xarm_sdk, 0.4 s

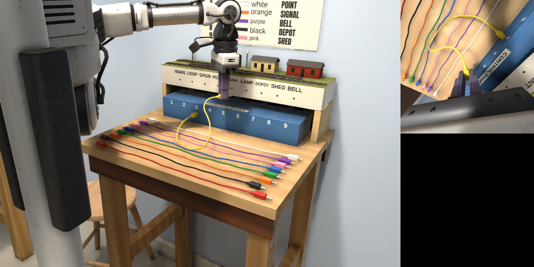R 781 20 132, -1 0 -100, 67 74 -1, 11. Base. Camera -59 -447 407, 77 50 -38, 55 -84 1
arm.set_servo_cartesian([781.3, 19.7, 132.3, -179.7, -0.2, 137.8])
arm.set_gripper_position(84)
base.move(0.0, 0.0, 0.0)

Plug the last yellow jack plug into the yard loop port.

arm.set_servo_cartesian([787.6, 101.4, 145.2, -179.9, -0.6, 155.5])
arm.set_gripper_position(0)
